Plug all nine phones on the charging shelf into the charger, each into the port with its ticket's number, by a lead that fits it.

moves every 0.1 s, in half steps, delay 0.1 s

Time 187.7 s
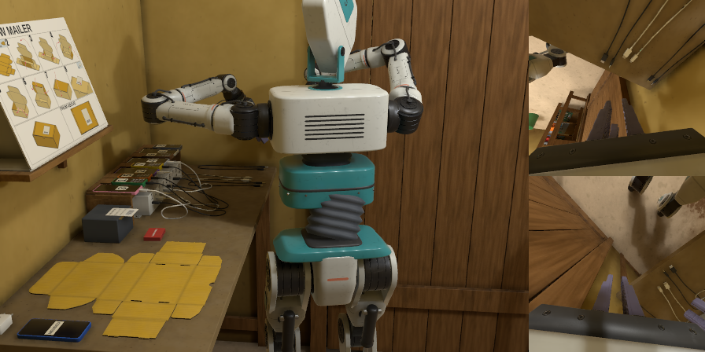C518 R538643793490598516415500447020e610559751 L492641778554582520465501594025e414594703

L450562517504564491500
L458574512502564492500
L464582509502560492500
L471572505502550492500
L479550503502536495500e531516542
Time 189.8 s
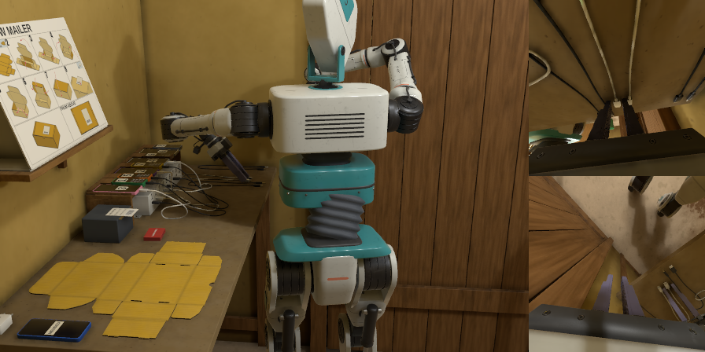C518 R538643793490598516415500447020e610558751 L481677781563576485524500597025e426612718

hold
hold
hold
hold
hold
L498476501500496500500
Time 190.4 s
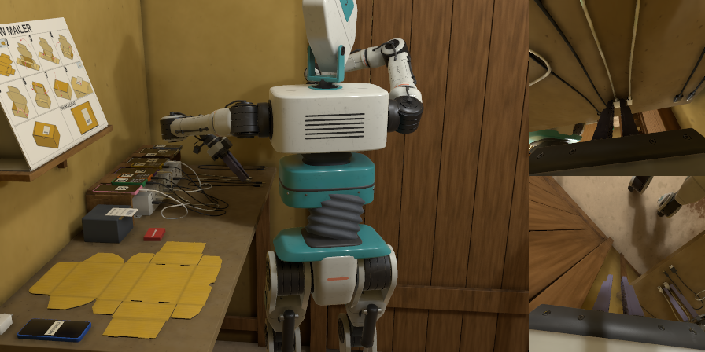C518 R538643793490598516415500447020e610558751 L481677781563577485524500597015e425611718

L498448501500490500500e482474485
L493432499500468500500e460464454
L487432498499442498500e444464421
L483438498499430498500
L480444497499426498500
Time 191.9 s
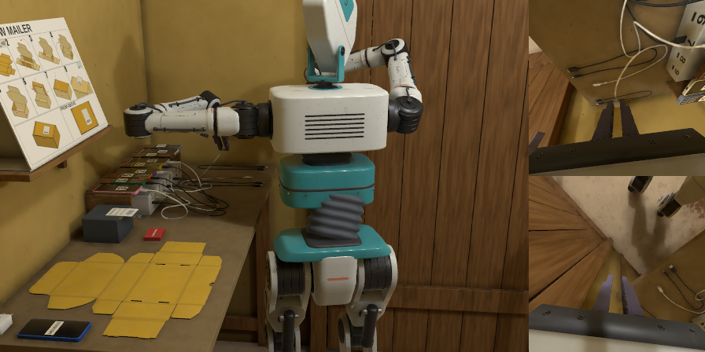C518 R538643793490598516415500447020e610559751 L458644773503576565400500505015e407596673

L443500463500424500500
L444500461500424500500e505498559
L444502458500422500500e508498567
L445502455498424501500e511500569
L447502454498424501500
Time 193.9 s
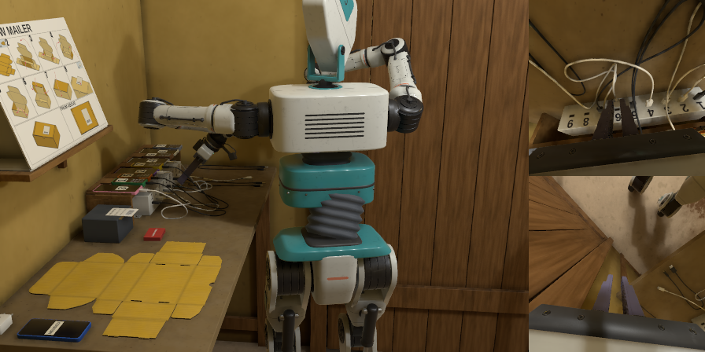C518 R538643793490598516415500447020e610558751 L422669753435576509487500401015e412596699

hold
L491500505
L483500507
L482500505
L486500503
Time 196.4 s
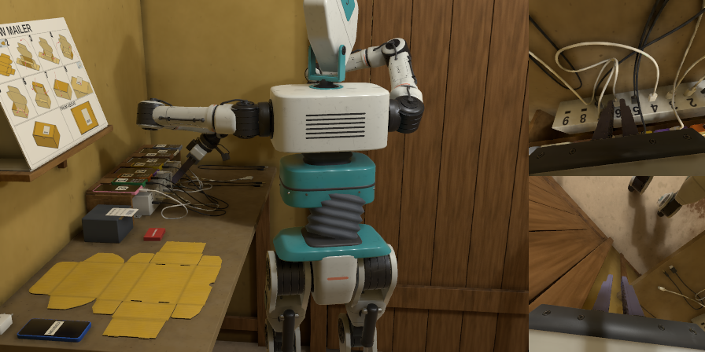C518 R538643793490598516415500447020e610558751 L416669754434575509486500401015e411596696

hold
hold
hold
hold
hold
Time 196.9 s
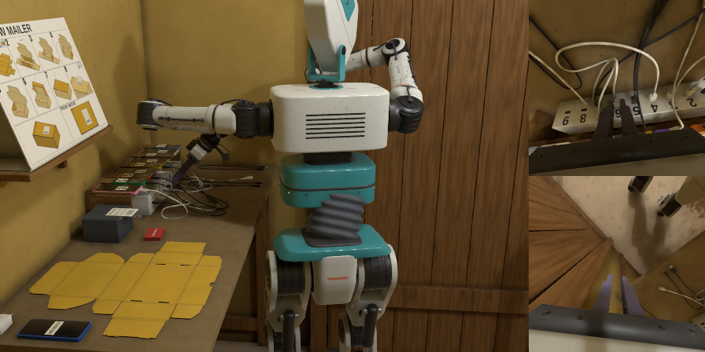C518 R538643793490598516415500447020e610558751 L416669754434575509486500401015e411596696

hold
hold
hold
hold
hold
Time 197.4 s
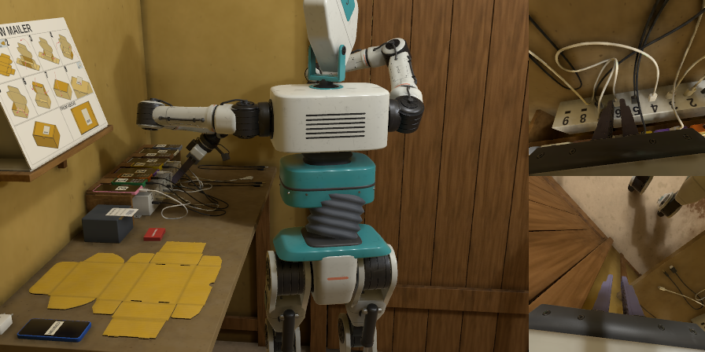C518 R538643793490598516415500447020e610558751 L416669754434575509486500401015e411596696

hold
hold
hold
hold
hold
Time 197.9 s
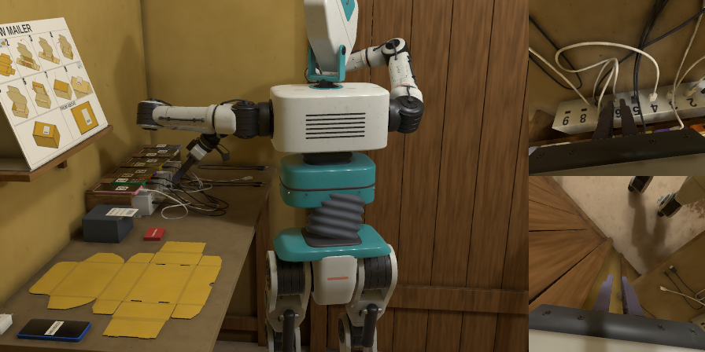C518 R538643793490598516415500447020e610558751 L416669754434575509486500401015e411596696

hold
hold
hold
hold
hold
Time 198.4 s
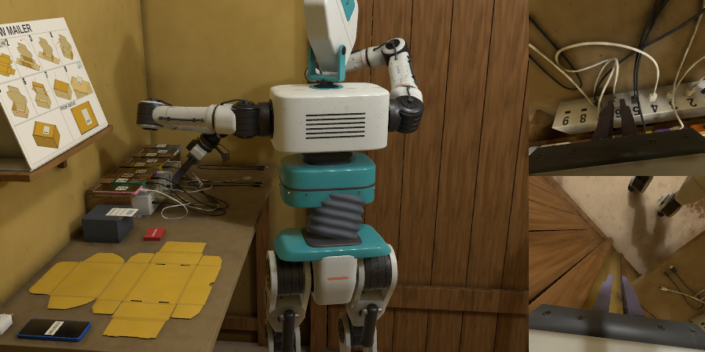C518 R538643793490598516415500447020e610558751 L416669754434575509486500401015e411596696

hold
hold
hold
hold
hold
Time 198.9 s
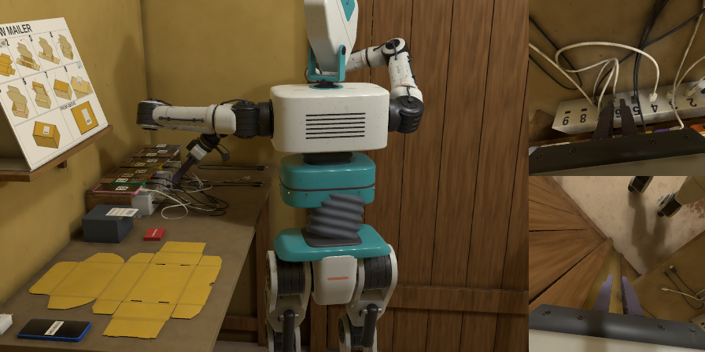C518 R538643793490598516415500447020e610558751 L416669754434575509486500401015e411596696

hold
hold
hold
hold
L487500501501498502500
L498500501502498499510
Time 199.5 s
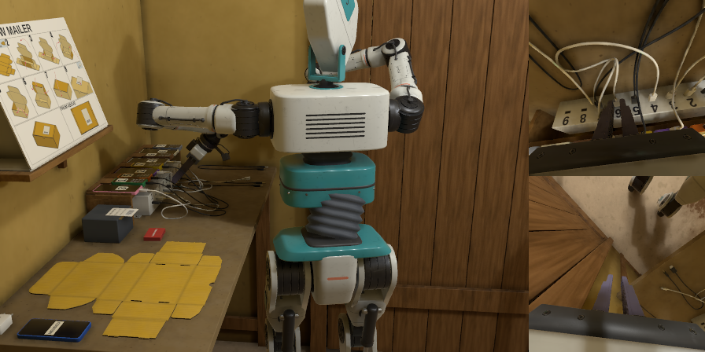C518 R538643793490598516415500447020e610558751 L416669754434575509486500401015e411596695

L500500500500498500500
hold
hold
L504496500
L518480499
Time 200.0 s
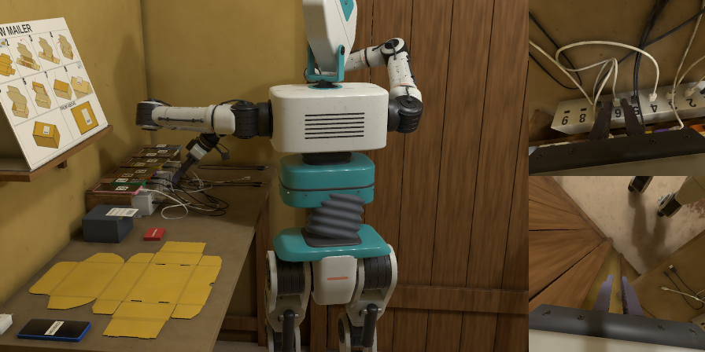C518 R537643793490598516415500447020e610558751 L416668754434575508487500401024e411596696

L537458497
L559434495e510474526
L574418493500504500500
L581424505499520498500e513464532
L578444520497538495500e513464523
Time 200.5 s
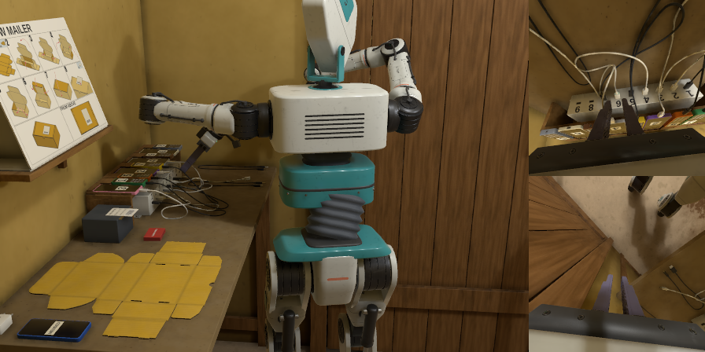C518 R538643793490598516415500447020e610558751 L431653753435575511483501401025e414589703

L567472534495556491500
L557496544494568490500
L551506547494572490500
L551508547493574492500
L554506543493574492500
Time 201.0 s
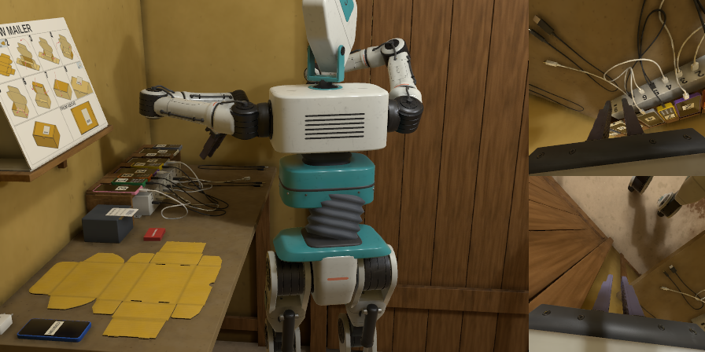C518 R537643793490598516415500447020e610558751 L448648764457581540431500427025e412588697

L555506540492574493500e488502463
L554506539490574494500
L554506539491574496500
L553506537490574499500
L554506534490574499500
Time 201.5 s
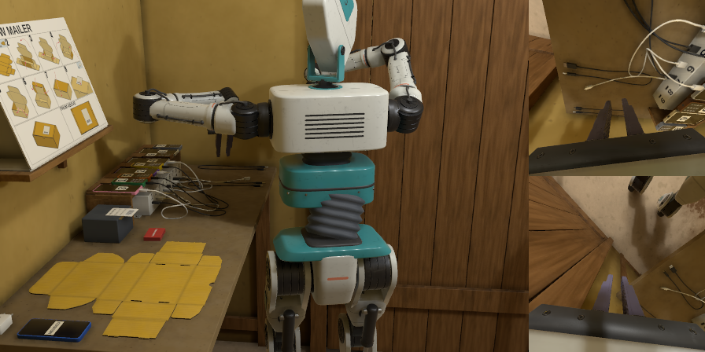C518 R538643793490598516415500447020e610558751 L464650776498587549400500497025e410589692

L552510531491574500500
L546514529490576503500e513490536
L540522523491576505500
L536528519492574507500
L530538513492572507500
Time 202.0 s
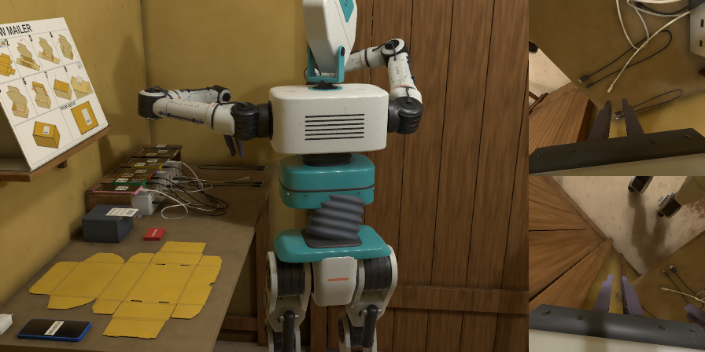C518 R538644793490598516415500447020e610559751 L476654782524591533418500557025e414588702

L524542510494568506500
L516534505497554506500
L508524502498536505500
L504512503501518502500
hold
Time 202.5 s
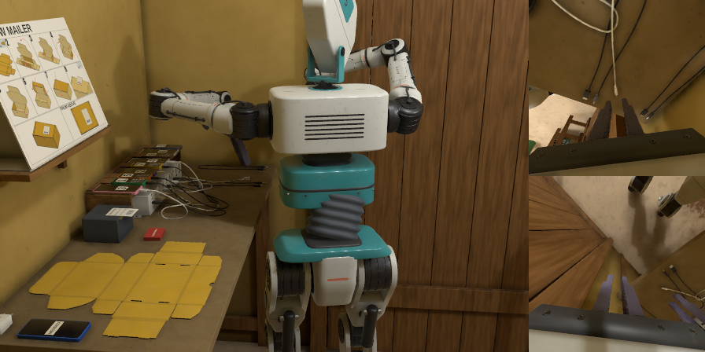C518 R538643793490598516415500447020e610559751 L481663784531594515455500589025e419591712

hold
hold
L505514497500500500475
L509530495
L511542496e505508509
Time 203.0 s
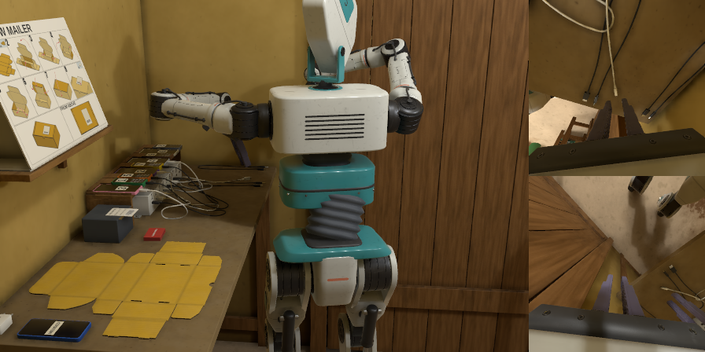C518 R538643793490598516415500447020e610559751 L482665784531594515456500590025e419593712

L511546496
L508538498
L502528499
L497512504
L495504507
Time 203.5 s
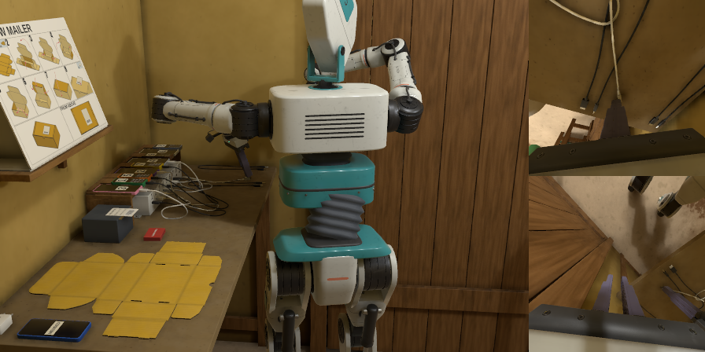C518 R538643793490598516415500447020e610558751 L483675784531594515456500590000e420595713

L496504509
L494506510
L494506510
L496506509
L496506509
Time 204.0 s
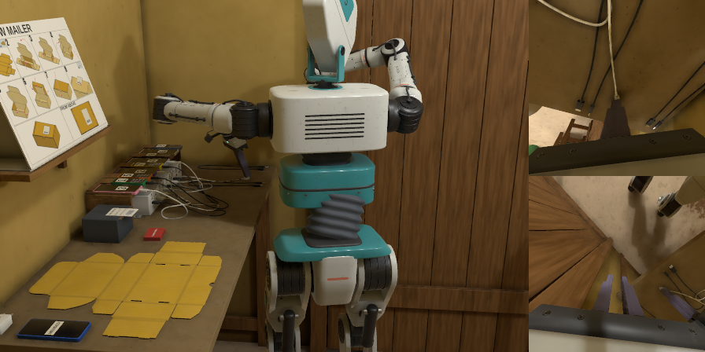C518 R538643793490598516415500447020e610558751 L482675786532594515456500590000e421595715

L496506509498500501522
L499502503
L501496497
L494496494
L488500495
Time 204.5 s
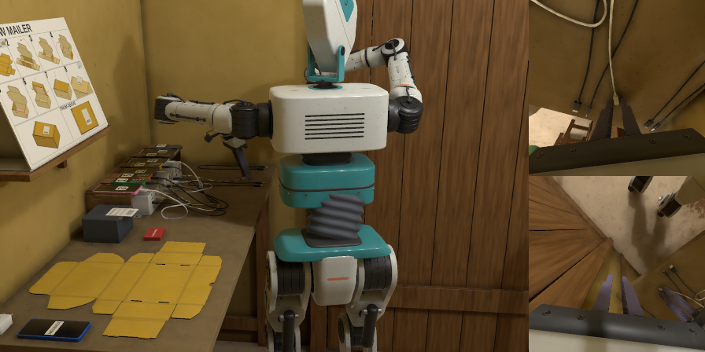C518 R538643793490598516415500447020e610558751 L482675787531594514456501590022e421596715

L491510496
L495518498
L498514501
hold
L500502500500500500478
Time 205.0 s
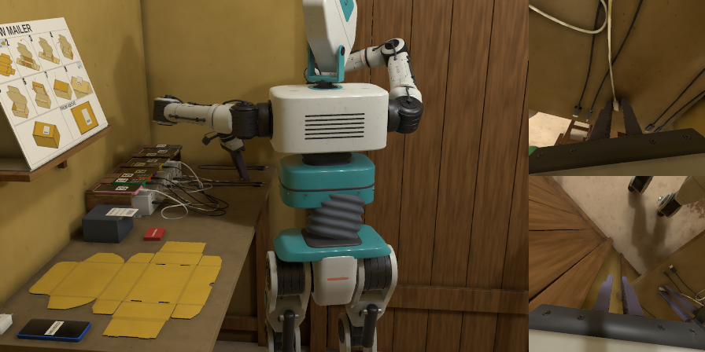C518 R538643793490598516415500447020e610558751 L480678786531594515456501590022e421597714

hold
hold
hold
L502502499500500500500
hold
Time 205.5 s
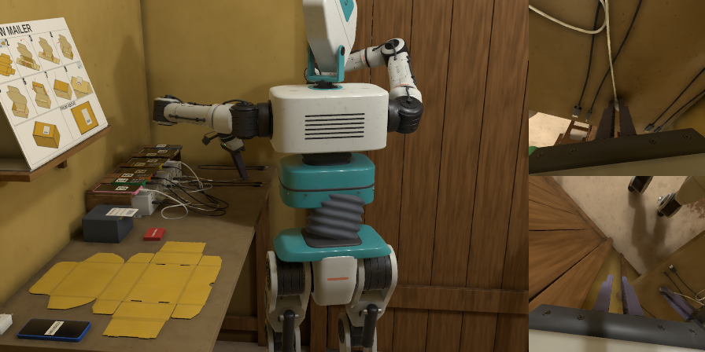C518 R538643793490598516415500447020e610558751 L480678786531594515456500590009e420597714

hold
hold
L500476500500498500500
L497448499497492499500e495476491
L489430501493468495500e493466488
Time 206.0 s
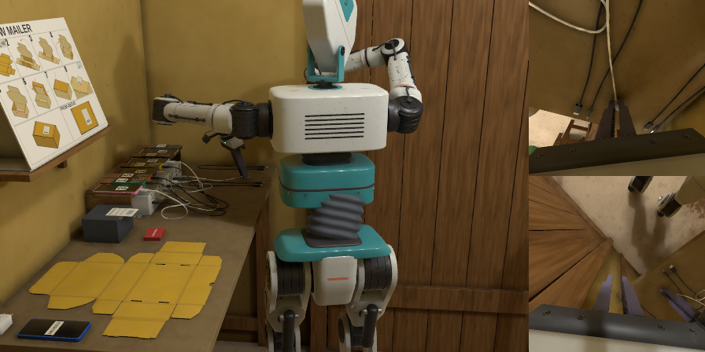C518 R537643793490598516415500447020e610558751 L479672786531594515454501589009e420594713

L482430501485446490500
L477436499483434486500
L478442501486430483500
L478448501487428482500
L476450502489428481500
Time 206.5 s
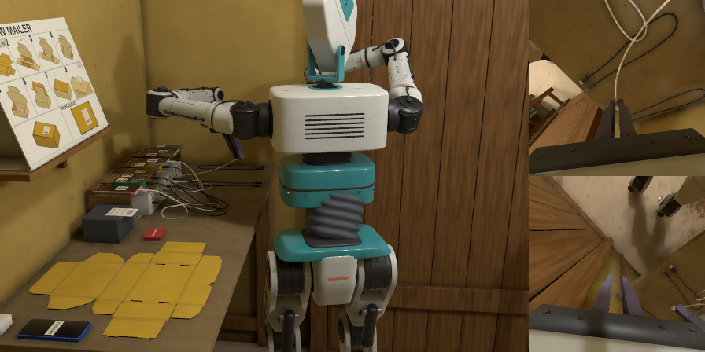C518 R538643793490598516415500447020e610558751 L473653787532592524410521538009e416589706

L471454505493430479500e482486455
L465462503496430477500
L459470505499428478500
L452478504502428478500
L445488504506430478500
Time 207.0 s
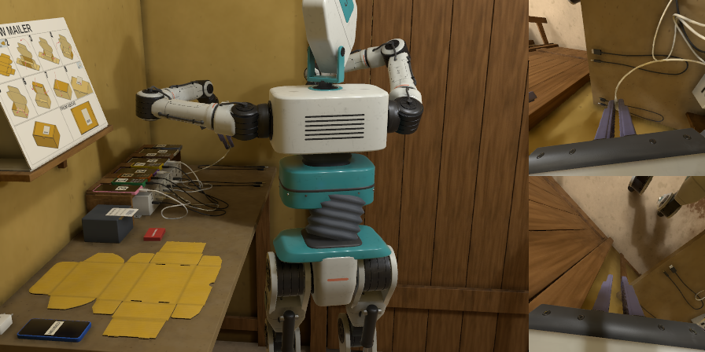C518 R538643793490598516415500447020e610559751 L463645788529586542410540480009e411588692

L440494504509430479500
L436496504510428481500
L434498505514428483500
L433498503516428484500
L431498500517428486500
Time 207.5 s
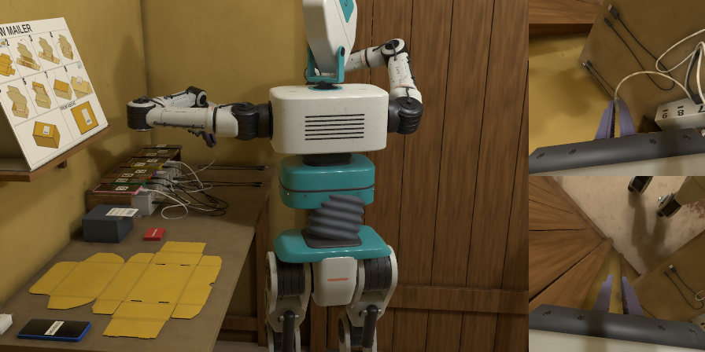C518 R538643793490598516415500447020e610559751 L443644789503575566455560434009e408593678

L429498501517430490500e499500487
L429502501519434494500
L432518501516450496500
L439538502510468497500
L454540503504484500500
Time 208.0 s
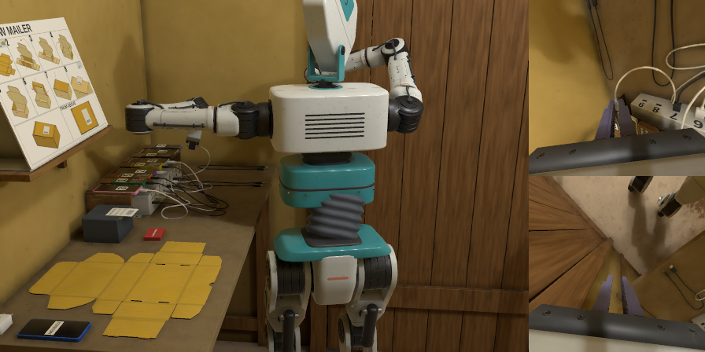C518 R538644793490598516415500447020e610558751 L427648789476567570490570430009e407594676

L470532503
L484518500
hold
L500500500
hold
hold
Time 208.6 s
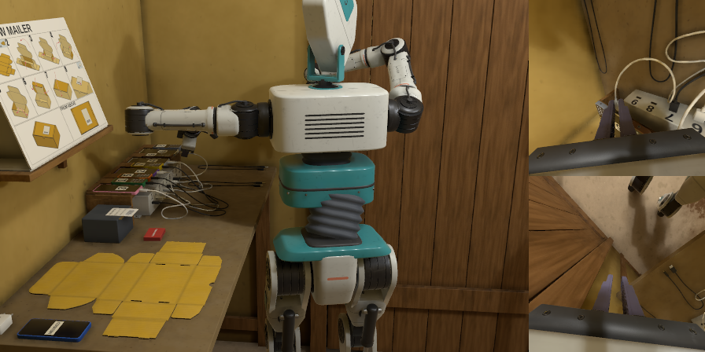C518 R538643793490598516415500447020e610558751 L423652789474566570491571430009e407595675

hold
L494500506499500498500
L488500511499502498500
L487500510
L489500504
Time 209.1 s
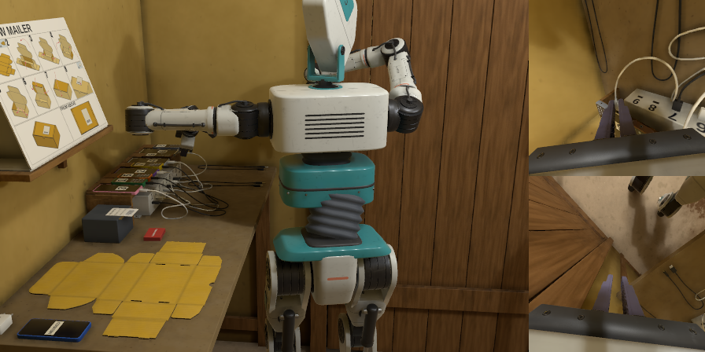C518 R538643793490598516415500447020e610558751 L421652791475567570491570430009e407595676

L488500500
L488500500
L487498501501500502500
L482500501500498504500
L480500502
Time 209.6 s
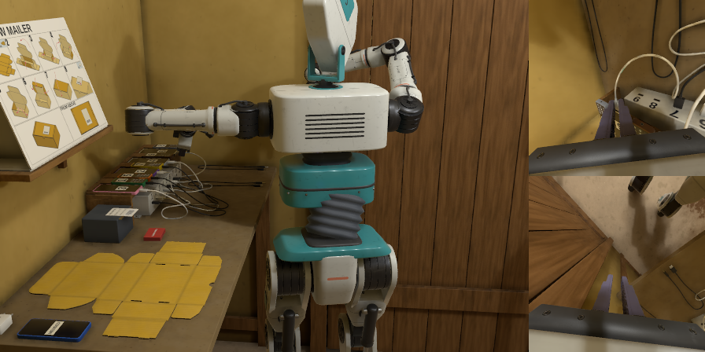C518 R538643793490598516415500447020e610558751 L420653791476567571490571430009e407595675

hold
hold
L488498500501496502500
L496498500
L499500498500496500500
L499500498
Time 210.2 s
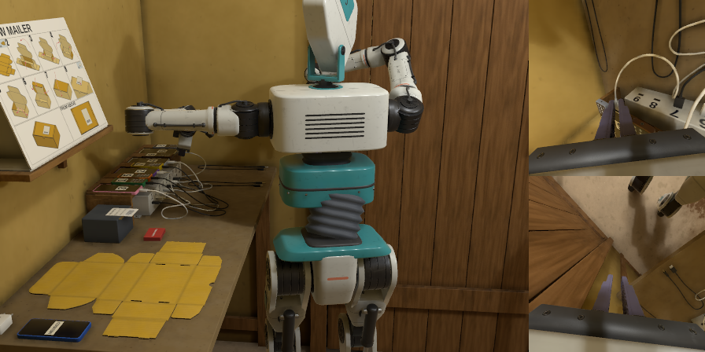C518 R537643793490598516415500447020e610558751 L420652791476567570490571430009e407595675

L496498500
L489500501
L484500500500498504500
L479498500
hold
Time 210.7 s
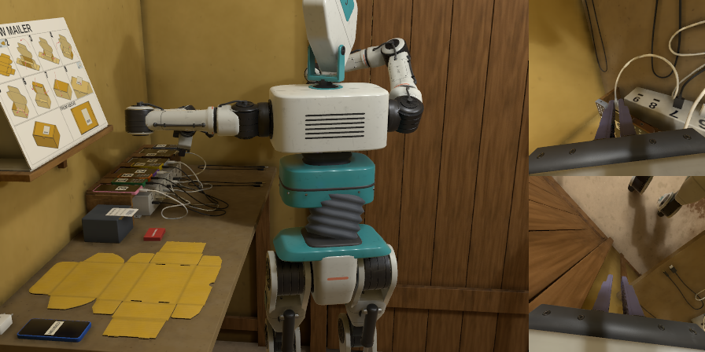C518 R538643793490598516415500447020e610558751 L420652791476567570490570430009e407595675

L479500500
L479500500502496503500
hold
hold
L476502502
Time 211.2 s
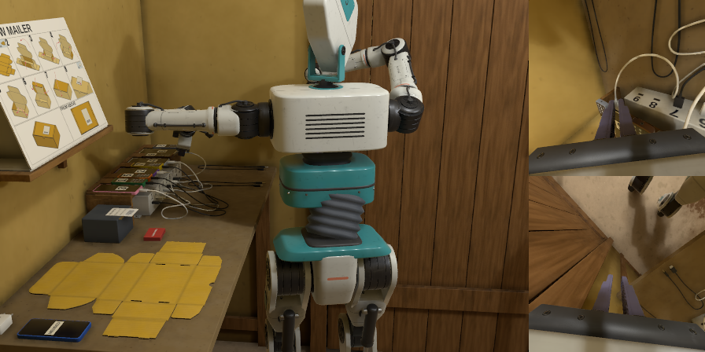C518 R538643793490598516415500447020e610558751 L419652791477567571490571430009e407595674

L471502502501496506500
L468500504
L465500503501494506500
hold
hold
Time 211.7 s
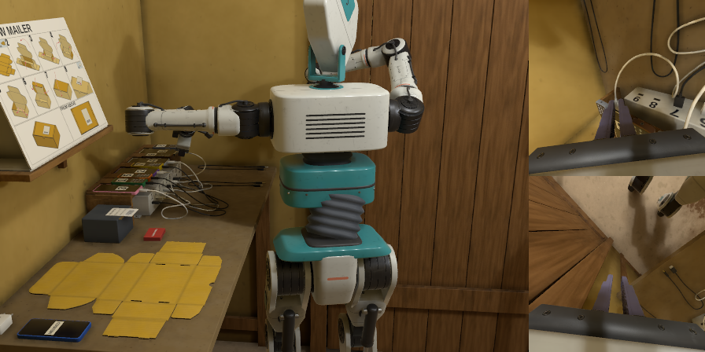C518 R538643793490598516415500447020e610558751 L419652791478567571488571430009e407595674

hold
L463502504501486506500
L463502503500482509500
L467500502497486511500
L471500502494492510500
L473500501499490507500
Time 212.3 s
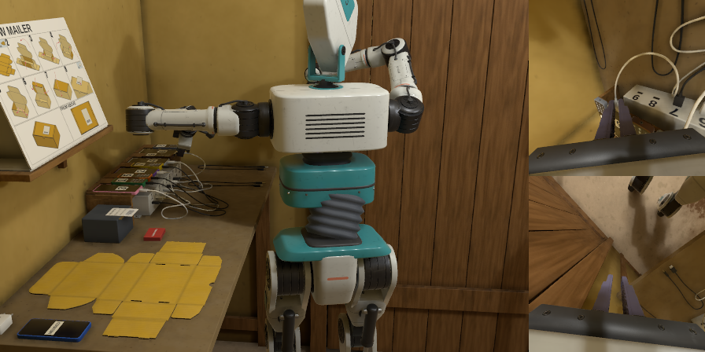C518 R538643793490598516415500447020e610558751 L418653791472567568490569428009e407595677

L474500503507488501500
L473500501510492497500
L473500501510498497500
L473500501504498503500
L473500501496496509500
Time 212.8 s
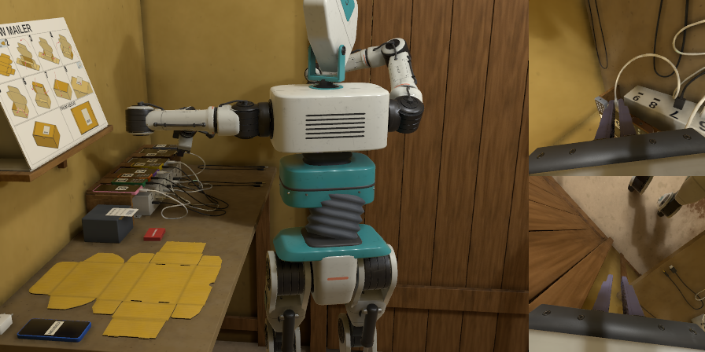C518 R538643793490598516415500447020e610558751 L418653791475565572493573432009e407596675

hold
hold
hold
L470500503501496506500
L465500503
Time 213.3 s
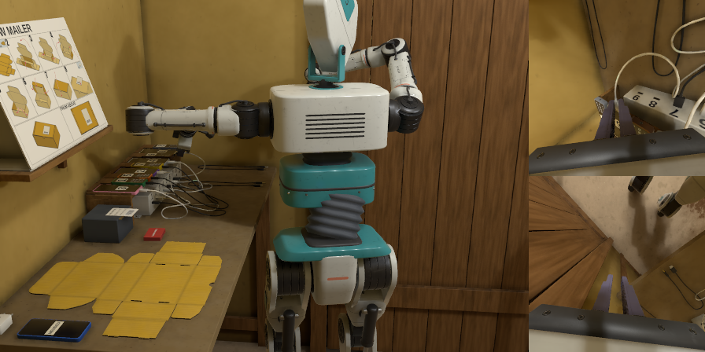C518 R538643793490598516415500447020e610558751 L418653791474566570491571430009e407595676

L463500504
hold
hold
L481500504499498503500
L496500505499500498510
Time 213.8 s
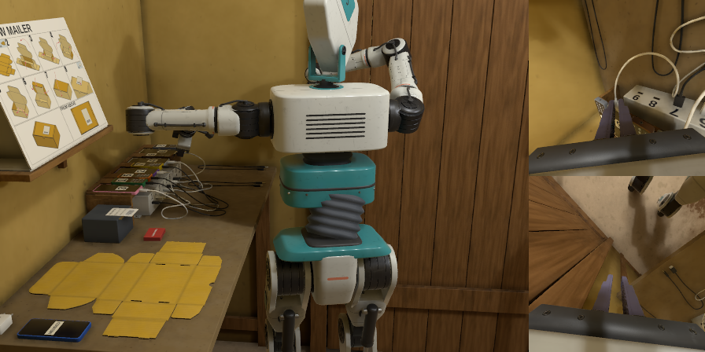C518 R538643793490598516415500447020e610558751 L418653791475567570491570429009e407595675

L500500504502500499507
hold
hold
hold
hold
